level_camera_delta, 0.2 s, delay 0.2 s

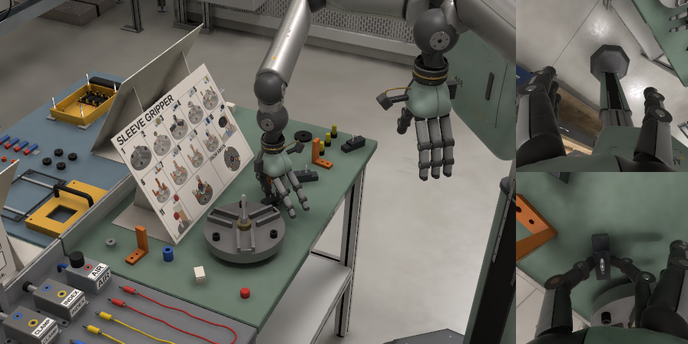R 32 1091 1401, 2 100 -2, 65 -3 -76, 17, tips 0 -18 144, 23 96 134, 0 17 146, -23 96 134. L 295 719 1068, 0 100 0, -24 0 97, 126, tips 0 76 145, 23 -74 147, 0 -74 147, -23 -74 147. Base. Camera 1119, 0 59 81, 100 1 0

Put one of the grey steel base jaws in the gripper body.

R495442485500492500485t500522490i500489507m500465481r500489507 L500500500 B500500500
